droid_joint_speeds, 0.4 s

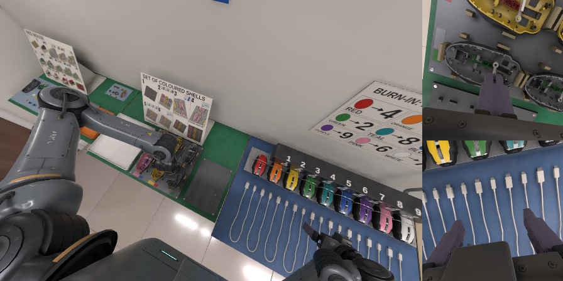R joints -16 -8 28 139 38 -106 -65, 296 -403 147, 34 0 -94, 0 -100 0, 94. L joints 80 52 -120 129 -63 -29 82, 272 236 63, 0 0 -100, 99 17 0, 2. Torso joints 504. Base. Head 25 66. Camera 214 25 794, 37 17 -91, 42 -91 0

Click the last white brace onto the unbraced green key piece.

[0.00, 0.00, 0.00, 0.00, 0.00, 0.00, 0.00, 0.00, -0.05, 0.00, -0.01, -0.05, 0.05, -0.03, -0.02, 1.00, 0.000, 0.000, 0.000, 0.000, 0.00, 0.00]
